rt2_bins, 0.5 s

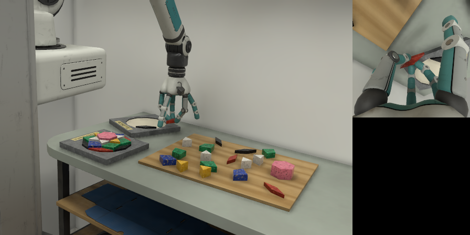R 696 -37 63, 0 0 -100, 36 93 -1, 16, tips 0 -15 146, 94 -30 143, 9 13 146, -9 14 146, -90 -29 145. Base. Camera -445 -509 416, 89 36 -27, 39 -92 7

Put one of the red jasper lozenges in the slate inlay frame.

0 143 170 119 128 127 186 253 128 128 128 125 129 128 128 128 128 128 128 128 129 128 128 128 128 128
